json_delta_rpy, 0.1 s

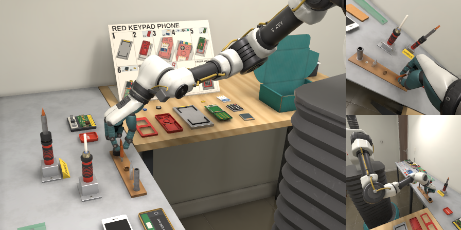R 413 -452 59, 0 0 -100, 98 -22 0, 1, tips 15 35 124, 16 57 126, 6 44 72, -10 41 64, -22 39 58. Base. Camera 830 370 583, -53 -74 -42, -82 57 3

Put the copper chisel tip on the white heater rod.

{"arm": {"position": {"x": 7.7, "y": 4.3, "z": 16.1}, "grip": 0.00}}
